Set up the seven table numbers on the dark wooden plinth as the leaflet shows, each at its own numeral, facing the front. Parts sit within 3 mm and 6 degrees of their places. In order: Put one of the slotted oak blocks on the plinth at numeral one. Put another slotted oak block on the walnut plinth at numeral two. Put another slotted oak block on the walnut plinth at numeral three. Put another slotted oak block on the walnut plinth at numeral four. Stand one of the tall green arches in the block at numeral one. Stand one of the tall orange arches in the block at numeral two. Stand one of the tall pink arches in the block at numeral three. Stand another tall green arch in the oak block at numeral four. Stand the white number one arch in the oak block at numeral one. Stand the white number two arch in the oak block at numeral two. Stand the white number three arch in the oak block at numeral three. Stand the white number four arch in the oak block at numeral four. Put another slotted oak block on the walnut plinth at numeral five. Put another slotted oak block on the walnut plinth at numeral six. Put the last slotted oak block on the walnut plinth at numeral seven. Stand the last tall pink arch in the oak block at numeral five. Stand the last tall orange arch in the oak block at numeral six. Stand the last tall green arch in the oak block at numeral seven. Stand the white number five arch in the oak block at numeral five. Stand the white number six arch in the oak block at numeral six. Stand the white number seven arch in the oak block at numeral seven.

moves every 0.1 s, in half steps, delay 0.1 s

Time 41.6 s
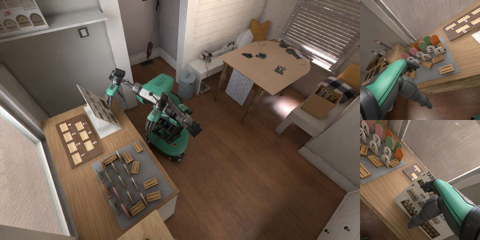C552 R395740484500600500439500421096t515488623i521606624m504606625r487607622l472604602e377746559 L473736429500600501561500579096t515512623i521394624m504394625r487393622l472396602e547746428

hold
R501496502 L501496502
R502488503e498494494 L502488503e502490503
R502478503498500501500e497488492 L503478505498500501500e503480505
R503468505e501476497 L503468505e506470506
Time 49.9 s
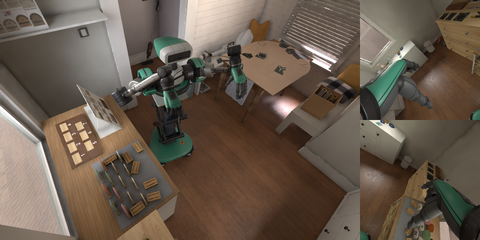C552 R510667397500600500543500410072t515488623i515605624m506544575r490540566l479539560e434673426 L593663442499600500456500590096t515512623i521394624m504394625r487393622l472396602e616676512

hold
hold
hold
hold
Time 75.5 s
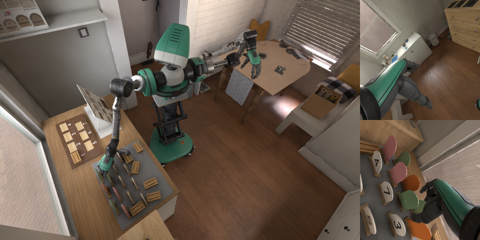C552 R407770356479598502471496404043t515507624i515587625m506544574r490540566l479539559e434660432 L627663489499600500455500589096t515512623i521394624m504394625r487393622l472396602e623685556

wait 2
R498498499
R491492498498500501500
R479482498496502501500
R466474499495504504500e470492519
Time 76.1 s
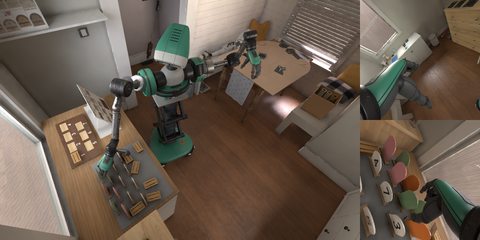C552 R407769355479598502471495404043t515507624i515587625m506544574r490540566l479539559e434660433 L627663489499600500455500589096t515512623i521394624m504394625r487393622l472396602e623685556

R456468500493506504500e458492526
R447466504493508504500e450492531
R441464506491510505500e444494537
R439466511491510505500e435500541
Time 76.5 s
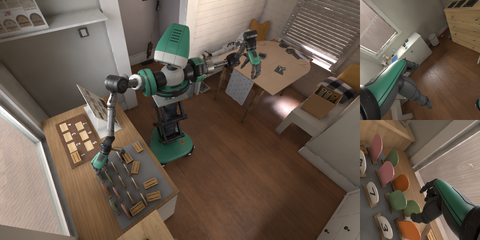C552 R397762356476597498467490406043t515507624i515587625m506544574r490540566l479539559e425658438 L627663489499600500455500589096t515512623i521394624m504394625r487393622l472396602e623685556

R438474515495510504500e432508546
R443482518497512503500e430518547
R450494522497512503500e430528547
R462504521498508501500e434534546
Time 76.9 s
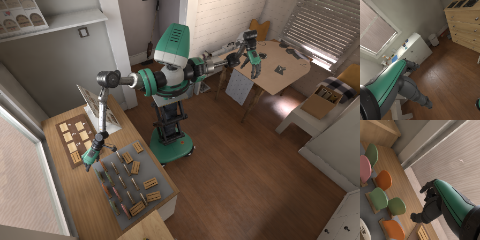C552 R384756359473596495460485410043t515507624i515587625m506544574r490540566l479539559e411659448 L627663489499600500455500589096t515512623i521394624m504394625r487393622l472396602e623685556

R478514519501506498500e439546540
R494522514503504497500e443556535
R510526507505502496500e451562526
R525528501507498496500e460564520
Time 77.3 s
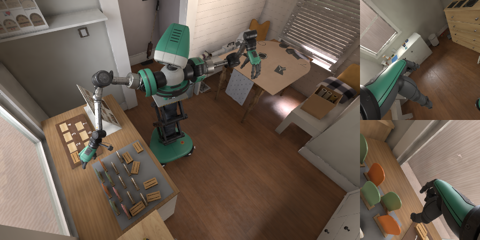C552 R378759363474597497455485412043t515507624i515587625m506544574r490540566l479539559e397669457 L627663489499600500455500589096t515512623i521394624m504394625r487393622l472396602e623685556

R538528495507494496500e470566511
R551522490505492496500e478562504
R558516486505490496500e486560496
R561508481505488496500e493556490
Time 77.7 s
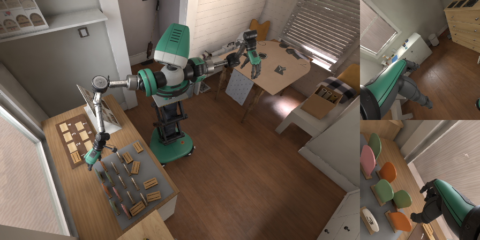C552 R386765362478597501458491410043t515507624i515587625m506544574r490540566l479539559e390683459 L627663489499600500455500589096t515512623i521394624m504394625r487393622l472396602e623685556

R561504481506488498500e500550484
R559498481504488499500e503540482
R553496483502490499500
R544494486502490499500
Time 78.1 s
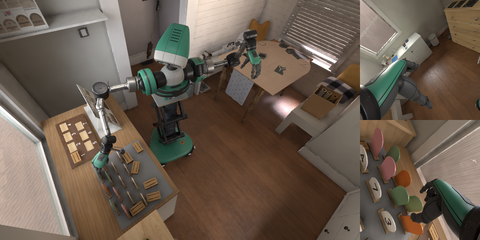C552 R398766359479598503465495407043t515507624i515587625m506544574r490540566l479539559e390694456 L627662489499600500455500589096t515512623i521394624m504394625r487393622l472396602e623685556

R532492489500492500500
R521494492500496500500
R512498497
hold
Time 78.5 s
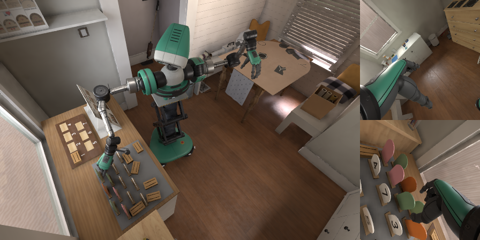C552 R407765356479598502471496404043t515507624i515587625m506544574r490540566l479539559e391697454 L627663489499600500455500589096t515512623i521394624m504394625r487393622l472396602e623685556

hold
hold
hold
R515502494500496500500
R535504486501490502500
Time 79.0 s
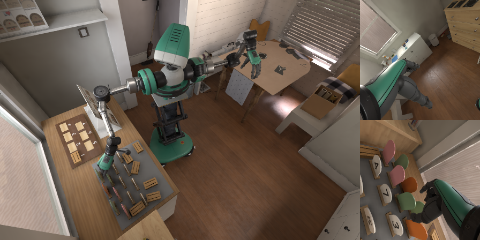C552 R407765356479598503471496404043t515507624i515587625m506544574r490540566l479539559e391698454 L627663489499600500455500589096t515512623i521394624m504394625r487393622l472396602e623685556

R558508476501486504500
R577512470501484504500
R590514464501480504500
R595514461499478504500e541546455
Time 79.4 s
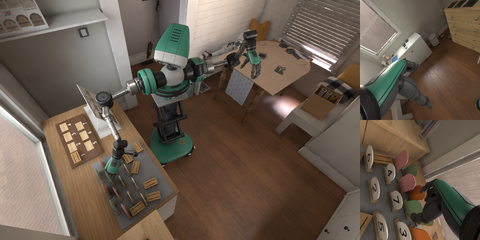C552 R422767350476597501482497402043t515507624i515587625m506544574r490540566l479539559e395705448 L627663489499600500455500589096t515512623i521394624m504394625r487393622l472396602e623685556

R595518463500478506500e549542453
R595516463500478506500e554544456
R596520465501478504500
R595520463501478504500
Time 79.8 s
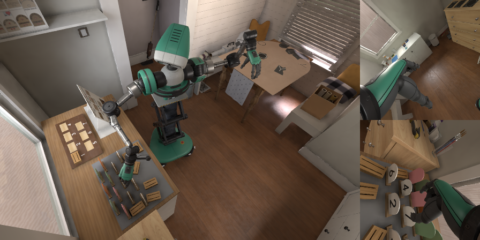C552 R442771341472596498499497400043t515507624i515587625m506544574r490540566l479539559e405715438 L627663489499600500455500589096t515512623i521394624m504394625r487393622l472396602e623685556

R594520463501478504500
R594522463499478504500
R594526463499478504500
R592530466499478504500
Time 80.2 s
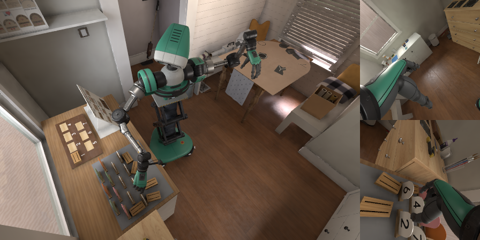C552 R463776333470595494516499401043t515507624i515587625m506544574r490540566l479539559e421723429 L627663489499600500455500589096t515512623i521394624m504394625r487393622l472396602e623685556

R586540467499480504500
R575552471499482504500
R545564483
R513570494498496501500
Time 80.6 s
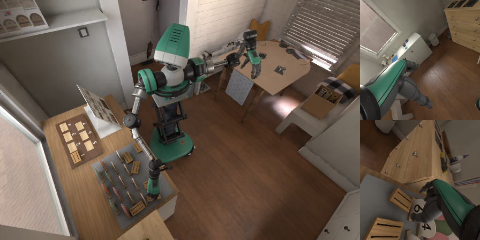C552 R481785326467594490530501404043t515507624i515587625m506544574r490540566l479539559e440727423 L627663489499600500455500589096t515512623i521394624m504394625r487393622l472396602e623685556

R496558501
R494536502
R496516501
R500508500
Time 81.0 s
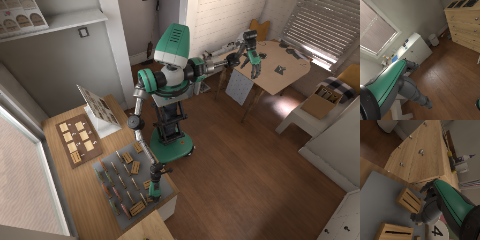C552 R481796325467594490530500405043t515507624i515587625m506544574r490540566l479539559e446731424 L627663489499600500455500589096t515512623i521394624m504394625r487393622l472396602e623685556

hold
R500500500
hold
hold
hold
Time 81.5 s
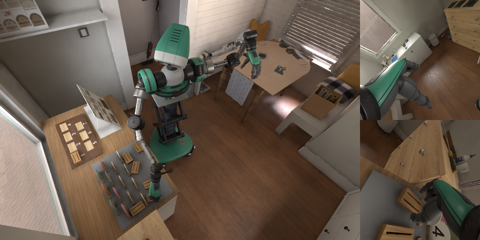C552 R481796325467594489530500405043t515507624i515587625m506544574r490540566l479539559e446732424 L627663489499600500455500589096t515512623i521394624m504394625r487393622l472396602e623685556

hold
R498510501
R499520502
R499524502
R498520501
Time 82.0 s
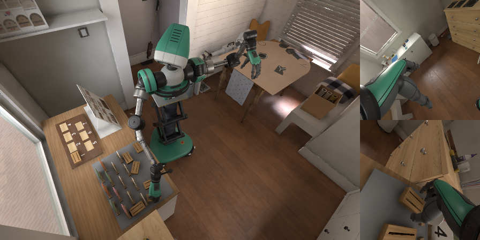C552 R481799325467594489530500405043t515507624i515587625m506544574r490540566l479539559e447732425 L627663489499600500455500589096t515512623i521394624m504394625r487393622l472396602e623685556

R500514500
R502508499
R500504500
hold
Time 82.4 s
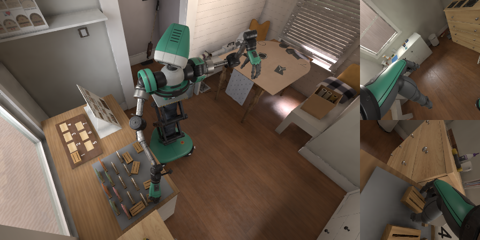C552 R481802325467594489530500405043t515507624i515587625m506544574r490540566l479539559e449733425 L627663489499600500455500589096t515512623i521394624m504394625r487393622l472396602e623685556

Rt500503500i500497500
Rt500509500i500491500
Rt500502500i500498500
Rt500506500i500494500m500500499r500500499l500500499
Rt500501500i500498500m500500501r500499500l500499500
